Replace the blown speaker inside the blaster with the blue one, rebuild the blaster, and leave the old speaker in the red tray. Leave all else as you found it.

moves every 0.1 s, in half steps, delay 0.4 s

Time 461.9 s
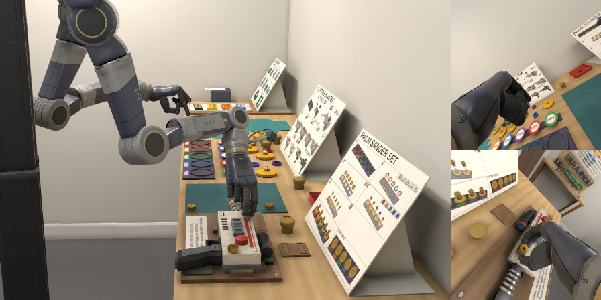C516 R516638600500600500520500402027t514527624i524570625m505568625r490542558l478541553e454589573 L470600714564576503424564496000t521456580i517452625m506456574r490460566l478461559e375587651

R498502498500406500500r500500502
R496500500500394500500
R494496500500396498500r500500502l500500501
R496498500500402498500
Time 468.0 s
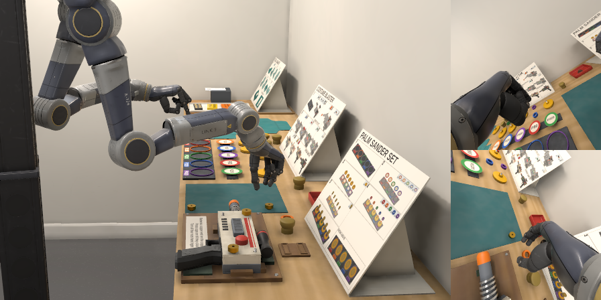C516 R531633637499600499558501582034t515522624i523571626m507570625r490540566l479539559e453589571 L470600714564576503424564496000t521456580i517452625m506456574r490460566l478461559e375587651

R502532504
R498516500
R498504498
hold
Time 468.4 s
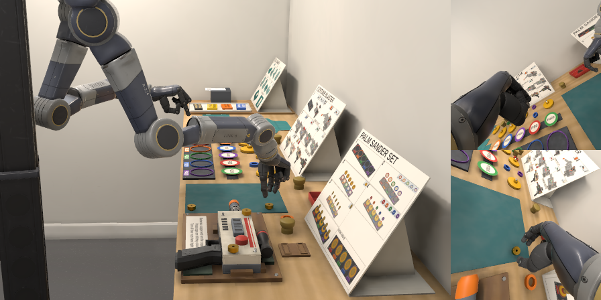C516 R534644645500600499547501588034t515522624i523571626m507570625r490540566l479539559e463585575 L470600714564576503424564496000t521456580i517452625m506456574r490460566l478461559e375587651

hold
hold
hold
hold
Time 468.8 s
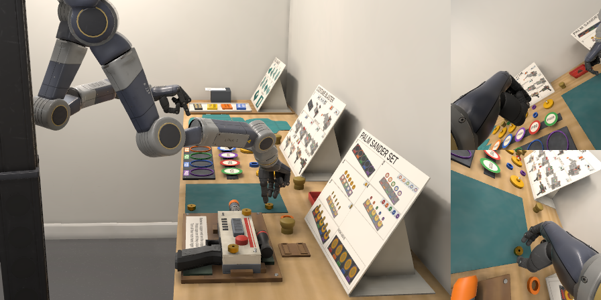C516 R534646645500600500547500589034t515522624i523571626m507570625r490540566l479539559e463585575 L470600714564576503424564496000t521456580i517452625m506456574r490460566l478461559e375587651

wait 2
R498508500500498500500
R498518502
R500520504
R500518504
R500518502
R498516500t500505500i500495500m500495500
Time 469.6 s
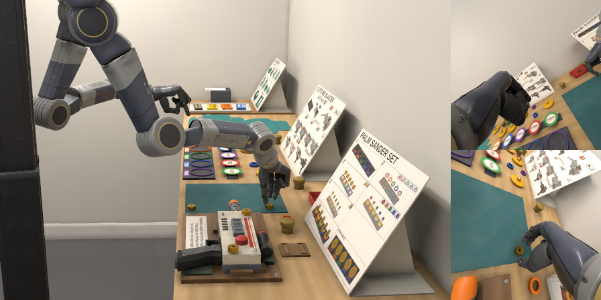C516 R534648645500600500546500589034t515522624i523571626m507570625r490540566l479539559e463584576 L470600714564576503424564496000t521456580i517452625m506456574r490460566l478461559e375587651

R498508498t500506500i500494500
Ri500494500m500494500
Rt500505500i500495500m500495500
Rt500502499i500498499m500499499
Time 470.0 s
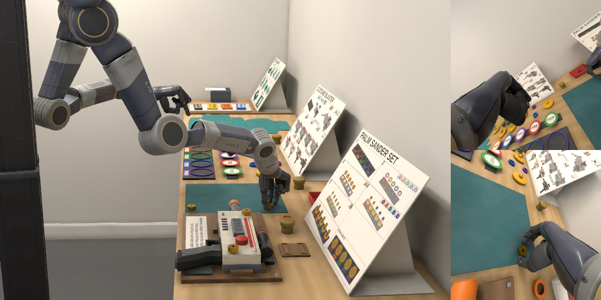C516 R535653646500600500546500589029t515524625i523569626m507568626r490540566l479539559e464584577 L470600714564576503424564496000t521456580i517452625m506456574r490460566l478461559e375587651

Rt501507499i500496499m500497499r500500499
Rt501511497i500494498m500495498r500500497l500500497
Rt501510498i500495499m500495499l501500497
Ri499494498r500500497
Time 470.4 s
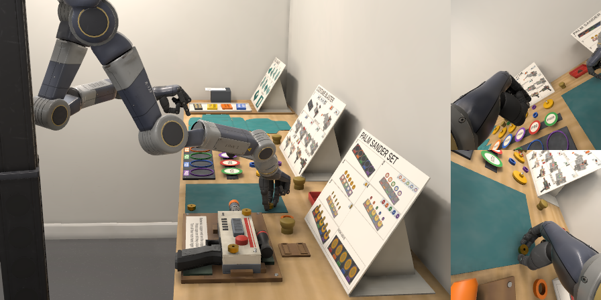C516 R535653646500600500546500589020t515529625i523564626m507563625r490540566l479539559e464584577 L470600714564576503424564496000t521456580i517452625m506456574r490460566l478461559e375587651

R498486500t501509497m499496498r500500497l501501498
R498468498500498500500t501510497i499493498m499495498l500500498
R496442486500494500500t501511497r500500497l500500498
R494422470500490500500r500500497l500500498
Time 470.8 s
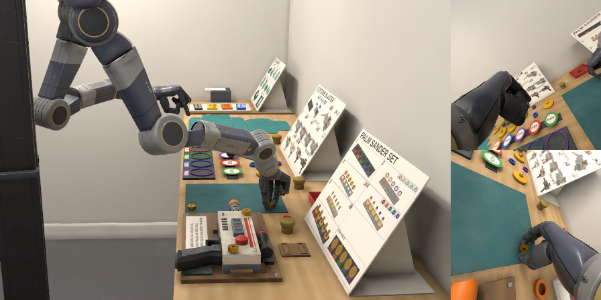C516 R535653646500600500546500589018t515530624i524563625m507562625r490540563l479539556e464584577 L470600714564576503424564496000t521456580i517452625m506456574r490460566l478461559e375587651

R490420444500486500500t501512497l500501498
R486430416500482500500t501513496i498492498m500495498r500501498l500501498
R484450396500478500500t501514496m500494498l500501498
R482472386500476502500r499501498
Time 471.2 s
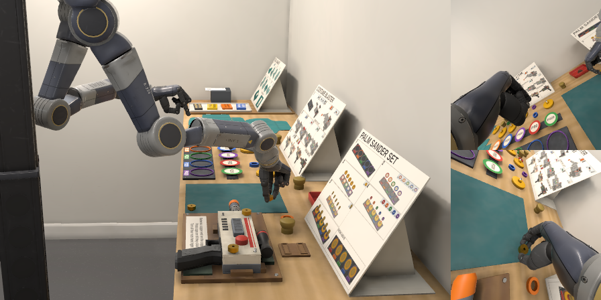C516 R534641643500600500542500591017t515530624i524563625m506562625r490540559l479540554e463585574 L470600714564576503424564496000t521456580i517452625m506456574r490460566l478461559e375587651

R480488382500474502500r499501499l500501499
R480496382498474502500
R480500382498474502500
R480500382500474502500r500502499e498494464
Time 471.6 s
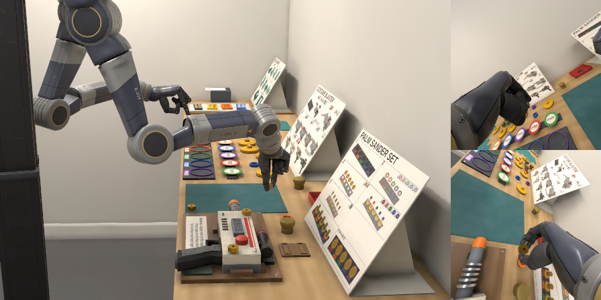C516 R531630622501600501528499596017t515531624i523563625m506562625r490541557l478541552e456587566 L470600714564576503424565496000t521456580i517452625m506456574r490460566l478461559e375587651

R480500380500474500500
R480500380500474500500
R480498382498474502500
R480498382498476502500
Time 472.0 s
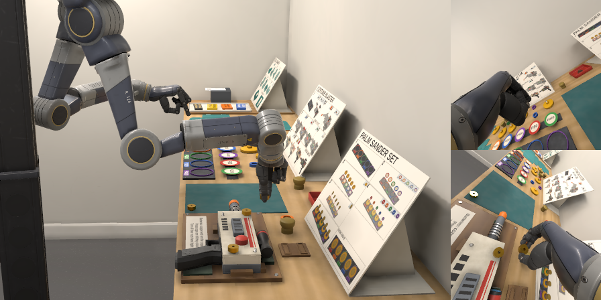C516 R527630597500600500509500600017t515531624i523563625m506561625r490542557l478542551e453588560 L470600714564576503424564496000t521456580i517452625m506456574r490460566l478461559e375587651

R482500382500478500500
R482500384500480500500
R482498396498484500500
R484498414498488502500
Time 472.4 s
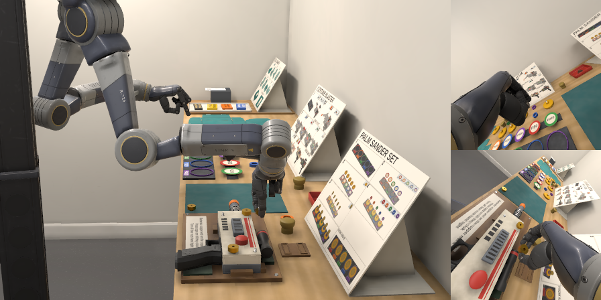C516 R523630571500600500490500600017t515531624i523563625m506561625r490543556l478542551e454585552 L470600714564576503424564496000t521456580i517452625m506456574r490460566l478461559e375587651

R488502444500492502500
R492506468500496500500
R496504486
hold
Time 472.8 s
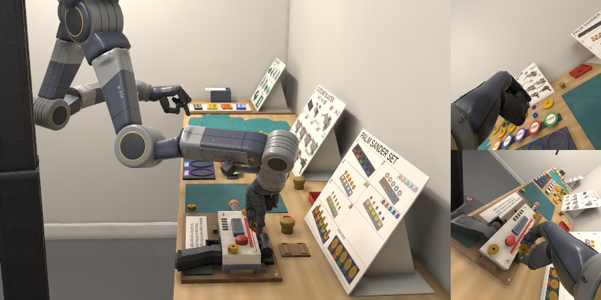C516 R519630547500600501477499597017t515531624i523563625m506561625r490543556l478542551e457581544 L470600714564576503424564497000t521456580i517452625m506456574r490460566l478461559e375587651

R498498502498500500500
hold
hold
hold
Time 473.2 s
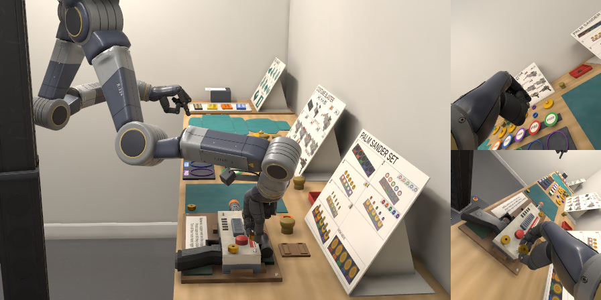C516 R518631544500600501476499597017t515531624i523563625m506561625r490543556l478542551e457580542 L470600714564576503424564496000t521456580i517452625m506456574r490460566l478461559e375587651

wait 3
R498498502
hold
R498498502
hold
hold
R498508502t502515496i499491497m500493497
R500518504i499490497
R500522504t502516495
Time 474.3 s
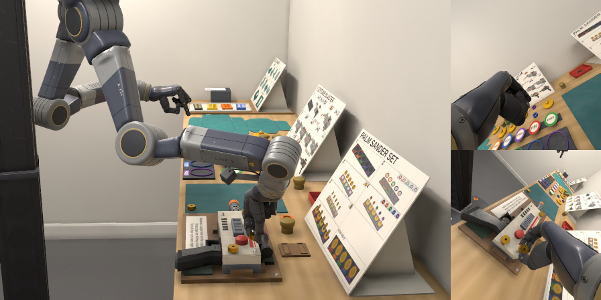C516 R519631544500600500476500597017t515531624i523563625m506561625r490543556l478542551e457580542 L470600714564576503424564496000t521456580i517452625m506456574r490460566l478461559e375587651

R500520504
R500514502t502514496i498492497
R498508502
R498504502t502513497i498492498m500494498
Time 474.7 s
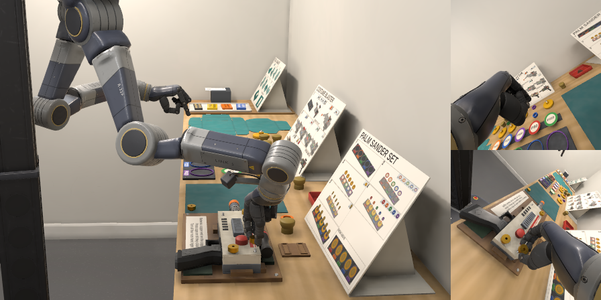C516 R519635545500600500476500597016t515531624i524562625m506561625r490543556l478542551e458580543 L470600714564576503424564496000t521456580i517452625m506456574r490460566l478461559e375587651

R498504502t502513496i499492498
R498502502t502515495m500494497
Rt501514496i499493498m500495498
Rt501511497i499494498m500496498
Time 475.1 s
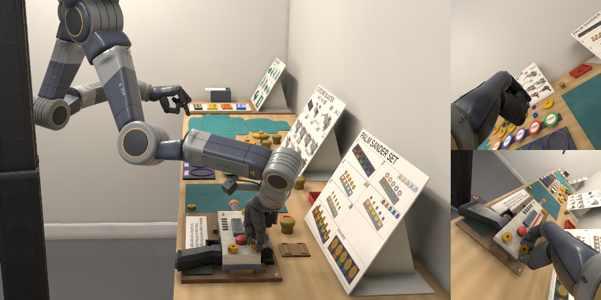C516 R519637545500600500477500597017t515530624i523562625m506561625r490543556l478542551e458580543 L470600714564576503424564497000t521456580i517452625m506456574r490460566l478461559e375587651

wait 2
R496500502500548500500t501513496
R496498502500598500500
R494498502500618498500t501515496i499493498m499495498e406554562
R494498502500620498500t502518495i499492498m499494498
R494498504500620500500t504519494i499491497m499492497
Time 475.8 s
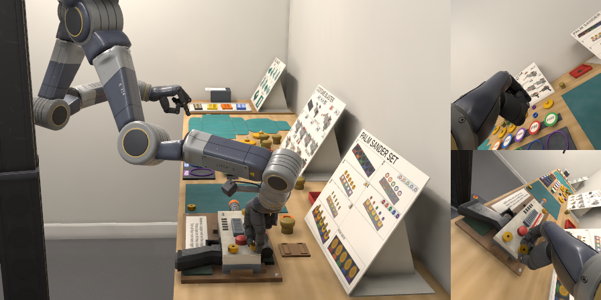C516 R519638545500600500490500600017t515529624i524562625m507561624r490543556l478542551e455582544 L470600714564577503424564497000t521456580i517452625m506456574r490460566l478461559e375587651

R496500504500620500500
R496500504500614500500t505516496i498493498m500493497
R496498506500606500500t505514496i498494498m500494497
R496498506500596500500t505513497m500495498
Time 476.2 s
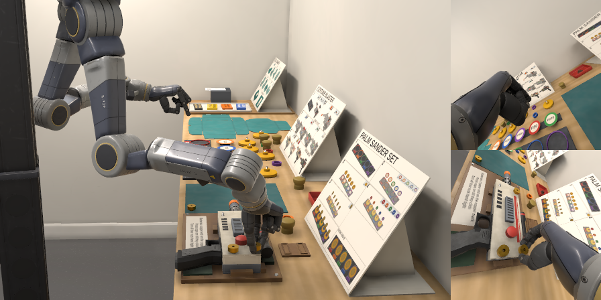C516 R519638545500600500571500570016t512530624i524561625m506561625r490543556l478542551e436592561 L470599714564576503424564497000t521456580i517452625m506456574r490460566l478461559e375587651

R496498506500584498500t505511497i499494498
R496500506500578498500
R498500508500578500500
R498500508500576502500
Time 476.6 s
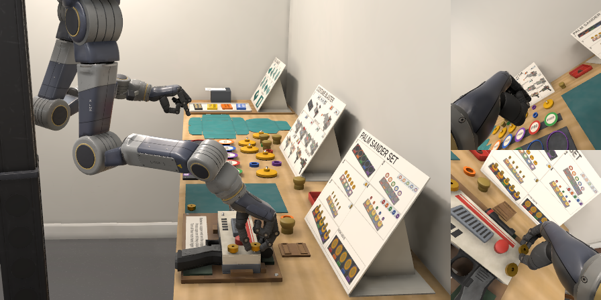C516 R519638545499600500600501497017t513530624i523562625m506562625r490543556l478542551e423593576 L470600714564576503424564496000t521456580i517452625m506456574r490460566l478461559e375587651

R498500508500576500500t505513497i499492498m500492497
R500500508500580500500t505514496i499491497
R500500508500588500500t505515496i499490497m500491496
R500500508500596502500t503511497i499492498m500493497
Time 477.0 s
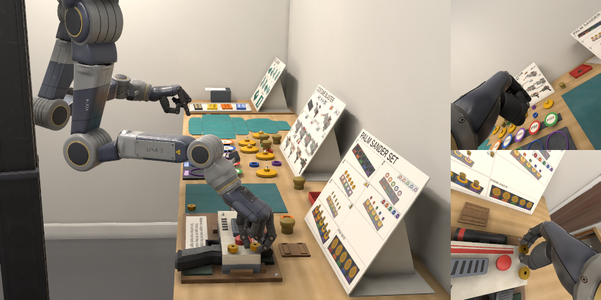C516 R519638545500600501586500448017t514531624i523563625m506562625r490543556l478542551e421593577 L470600714564576503424564497000t521456580i517452625m506456574r490460566l478461559e375587651

R502500508500606502500t501503499i499497499m500498499e608488440
R502500506500598502500t499499500i499501500m500501500e606480454
R500500504500518502500t500497500i499502500m500501500
R498500502500432502500t500496500i500503500m500503500
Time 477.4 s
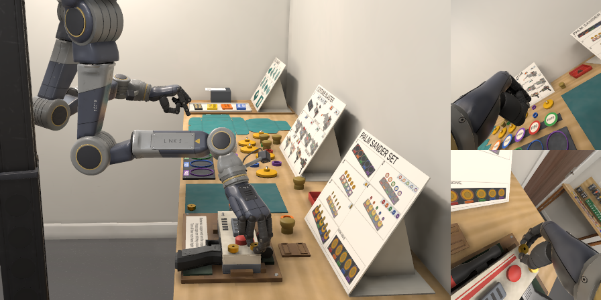C516 R519638545501600501538500408016t515532624i524563626m507563625r490543556l478542551e431593568 L470599714564576503424564497000t521456580i517452625m506456574r490460566l478461559e375587651

R496498500500398500500t501495500i500504500m500503500
R496494502500398498500t501495501i500504500m500505500r500498503l501498502
R498496502498406498500r500497504l500499503
R500500500498414498500t501498500m500502500r500498506l501498506
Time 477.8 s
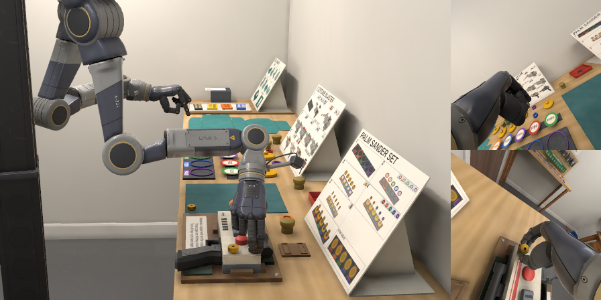C516 R519639546500600501504501400021t514530624i523566626m507566625r490543556l478542551e436592565 L471600714564577503424564496000t521456580i517452625m506456574r490460566l478461559e375587651

R500500498498418500500r500499503l500499504
R500498496498420498500m500499500r500500502
R500498496500422498500r500500502l500500502
R498496498500424498500
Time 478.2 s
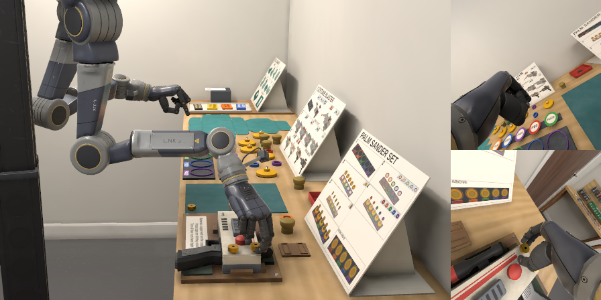C516 R519638546499600501570501429031t515525625i523570626m507571625r490541559l478540553e422593576 L470600714564576503424565496000t521456580i517452625m506456574r490460566l478461559e375587651

R498498498500418498500r500500502
R498500498500408500500r500500502l500500502
R498498498500398500500r500500502
R498498500500388500500r500500502l501500501e564492416
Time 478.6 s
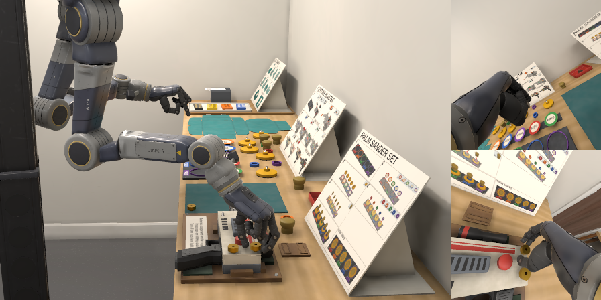C516 R519638546499600500598501480031t515524624i523570626m507570625r490540563l478539557e422593577 L470600714564576503424564496000t521456580i517452625m506456574r490460566l478461559e375587652

R498500500502382500500t500504500i500493499m500495500
R498500498500382500500
R498498500500380500500t500504500m500495500
R496498502500380502500t500501500i501500500m500499500
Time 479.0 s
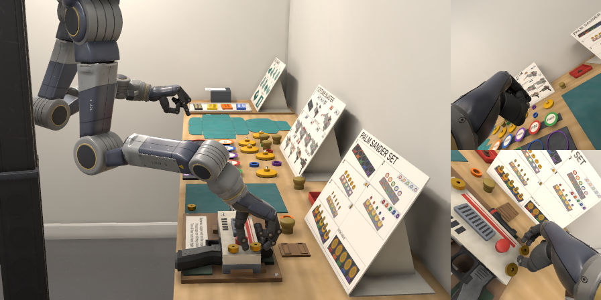C516 R519638546500600499581500559031t515524624i523570626m507570625r490540565l478539559e433593564 L470600714564576503424564496000t521456580i517452625m506456574r490460566l478461559e375587652

R498496502500404502500t500506499i500499500m500498499r500500499l500500499
R498498502500490502500t500513497i499496499m499496498r500500497l500500497
R496500502500574502500t501519494i499492498m499492497e440534530
R492498502500612500500t501518494r500500497
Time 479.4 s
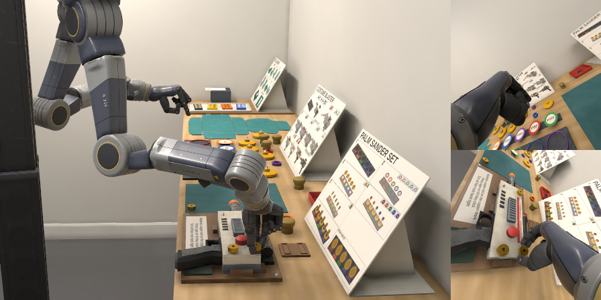C516 R519638546501600500505500600023t516526625i524564625m507565625r490540566l479540559e451584546 L470599714564576503424564497000t521456580i517452625m506456574r490460566l478461559e375587652

R492498504500620500500t504519494i499492498m500494498r500500497l501500498
R494498506500622500500l501501498
R496498508500620500500t507518495i498492497r500500497l501501498
R496498508500614500500r500500497l500500498
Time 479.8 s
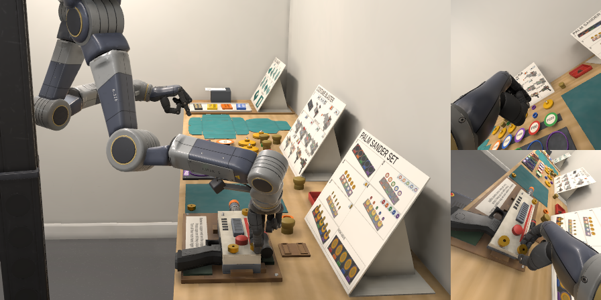C516 R520638545500600500525500597016t513530624i523562625m506560623r490540563l479540557e444588550 L471600713564577503424564497000t521456580i517452625m506456574r490460566l478461559e375587651

R496498508500606500500l500500498
R496498508500596500500m500494498r500501497l500500498
R496498508500584498500
R498498508500578498500
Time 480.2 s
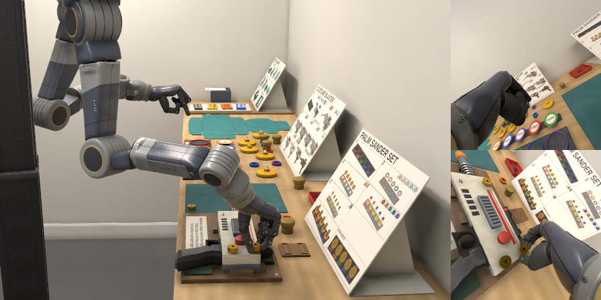C516 R519638545500600500591500541015t512530624i523561625m506560624r490540560l479540555e429593570 L470600714564576503424564497000t521456580i517452625m506456574r490460566l478461559e375587652

R498498510500578500500t507516495i499490497m500493497r499501499l500501499
R500498510500578500500
R500498510500576500500
R502498510500582498500t507516495i499489497r500502499l500501499
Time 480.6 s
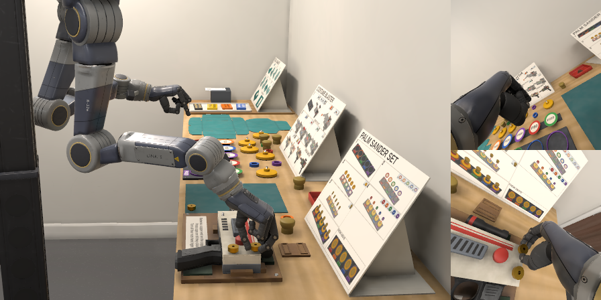C516 R519638545500600500594500467015t513532624i523563625m506561624r490541557l479540552e421593578 L470599714564576503424564497000t521456580i517452625m506456574r490460566l478461559e375587652

R502498508500590498500
R502498508500596498500t505511497i499492498m500495498r500501500e582494440
R504500508500606500500t501503499i499498499m500499499r500499500l500499500
R504498506498592500500t499499500i499501500m500501500l500499501
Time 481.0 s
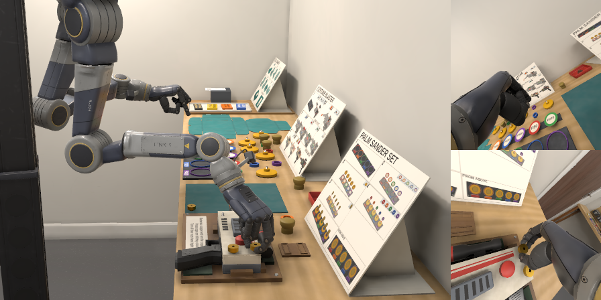C516 R518638545499600501560501420015t514532624i523563625m506560624r490542556l478542551e424593573 L470599713564576503424564497000t521456580i517452625m506456574r490460566l478461559e375587651

R504498504498510500500t499498500i500502500m500502500r500499500
R502498502500428500500t500496500i500503500m500503500
R498496502500398500500t501495500i500504500m500504500r500500501
R498494504500400498500t501495500i500504500m500505500r500498503l501499504
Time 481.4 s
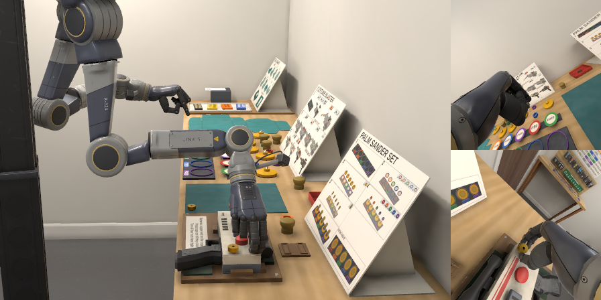C516 R518638545500600500492500400017t514531624i523565625m506562624r490542556l478541551e443591562 L470600714564576503424565496000t521456580i517452625m506456574r490460566l478461559e375587651

R500496502500408498500m500505501r500499506l501499503
R500498500498416498500i500501500m500504501r500499504l501497504
R500498498498422496500m500501501r500500503l501498503
R500498498500424496500r500500502l501499503
